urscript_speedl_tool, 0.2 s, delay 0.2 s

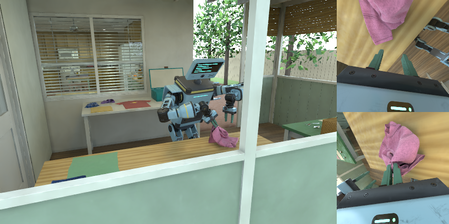R 373 583 1695, 54 82 20, -77 58 -27, 5. L 518 595 1847, 0 100 0, -64 0 77, 50. Base. Camera 1547, 0 26 96, 100 2 0

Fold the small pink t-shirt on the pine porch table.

speedl(in_tool([0.007, -0.012, -0.023, 0.00, 0.03, 0.04]), a=5) # right
rq_move(245) # right
speedl(in_tool([-0.005, 0.001, 0.000, 0.01, 0.04, 0.00]), a=5) # left
rq_move(138) # left
set_base([0.000, 0.000, 0.00])
